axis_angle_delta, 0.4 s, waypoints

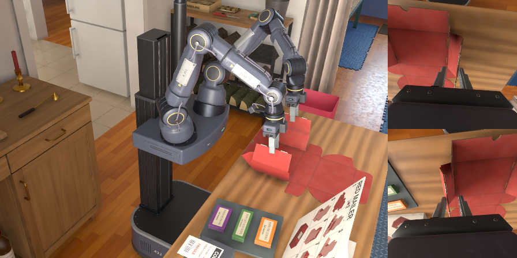R 488 -165 141, 14 0 -99, -1 100 0, 30. L 485 93 141, 14 0 -99, -1 100 0, 30. Base. Camera 783 -1352 990, -39 74 -55, 87 49 3

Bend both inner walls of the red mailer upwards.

right position: 1.9 -1.1 2.4; rotation: 0.59 0.80 0.03 1.3; gripper: 3.0
left position: 1.9 1.2 2.5; rotation: -0.74 0.67 -0.02 1.1; gripper: 3.0
